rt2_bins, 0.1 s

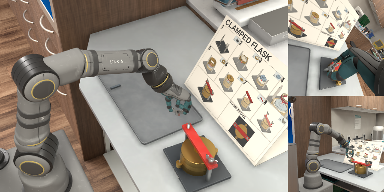R 492 -29 147, -1 1 -100, 75 -66 -1, 19, tips 13 17 104, 12 60 105, 5 38 53. Base. Camera 27 -698 1038, 32 62 -72, 89 -46 0

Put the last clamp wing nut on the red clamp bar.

0 130 121 129 128 128 139 242 128 128 128 128 128 128 128 128 128 128 128 128
